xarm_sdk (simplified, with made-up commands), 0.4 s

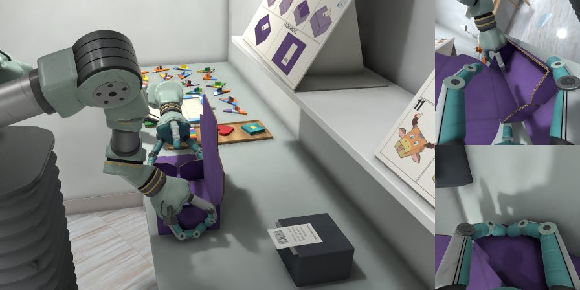R 557 -67 776, 70 -2 -71, -60 53 -60, 8, tips 0 -11 132, 9 2 130, -14 8 132. L 504 117 843, 3 -94 -35, -87 15 -48, 136, tips 0 81 147, 49 -28 151, -79 -45 140. Base. Camera 457 -900 1386, 13 89 -44, 99 -14 1
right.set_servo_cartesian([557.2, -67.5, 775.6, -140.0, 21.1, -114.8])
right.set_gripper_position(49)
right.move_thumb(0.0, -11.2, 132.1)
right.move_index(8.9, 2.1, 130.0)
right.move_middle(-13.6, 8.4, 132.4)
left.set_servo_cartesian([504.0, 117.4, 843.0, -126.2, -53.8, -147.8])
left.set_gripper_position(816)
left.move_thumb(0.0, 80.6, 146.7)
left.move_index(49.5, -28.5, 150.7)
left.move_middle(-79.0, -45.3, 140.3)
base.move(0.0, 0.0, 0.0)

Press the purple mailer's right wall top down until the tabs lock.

right.set_servo_cartesian([558.7, -67.2, 767.9, -137.3, 21.8, -114.0])
right.set_gripper_position(36)
right.move_thumb(0.0, -10.2, 131.8)
right.move_index(8.2, 4.9, 131.2)
right.move_middle(-11.5, 6.4, 131.6)
left.set_servo_cartesian([505.1, 117.1, 842.8, -126.4, -53.9, -147.4])
left.set_gripper_position(704)
left.move_thumb(2.0, 71.5, 149.3)
left.move_index(48.9, -28.4, 150.7)
left.move_middle(-70.8, -34.6, 145.4)
base.move(-0.1, 0.0, 0.0)
